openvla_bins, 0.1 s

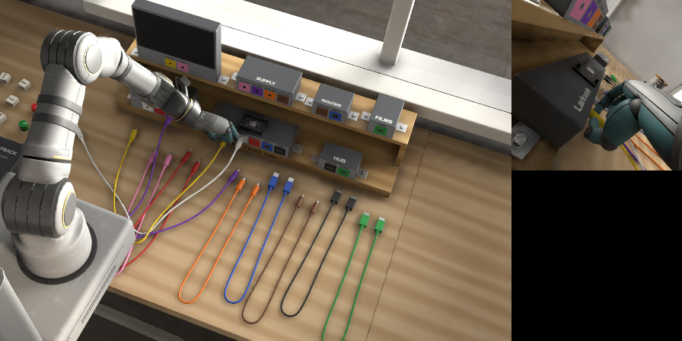R -68 -66 1661, 25 53 81, 90 18 -39, 1, tips 13 29 90, 15 47 93, 5 38 53. Base. Camera 2160, 4 -56 -83

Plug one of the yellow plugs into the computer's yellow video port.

128 126 129 128 128 128 1 129 130 126 129 127 126 128 128 128 128 128 128
